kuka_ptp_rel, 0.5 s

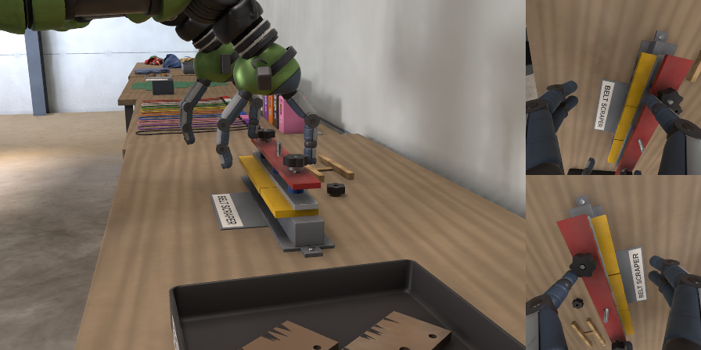R joints -19 -11 104 -20 -58 -148, 446 -131 108, 0 0 -100, -99 13 0, 100, tips 0 -60 145, 12 58 147, -12 58 147. L joints -33 -12 105 -28 -63 -134, 402 59 109, 0 0 -100, 99 12 0, 94, tips 0 53 146, 12 -57 146, -12 -58 147. Torso joints 834. Base. Camera 308 -892 280, 16 95 -25, 99 -17 -1

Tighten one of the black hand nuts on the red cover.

R: PTP_REL {A1 0.59, A2 -0.21, A3 0.15, A4 0.52, A5 0.33, A6 -0.59}
R: GRIP(100.9)
L: PTP_REL {A1 0.77, A2 5.36, A3 -5.06, A4 0.32, A5 0.01, A6 -0.98}
L: GRIP(102.7)
L: SET_thumb({thumb_x 0.0, thumb_y 5.2, thumb_z -1.3})
SET_base({forward -0.4, left 0.8, turn_left 0.16})
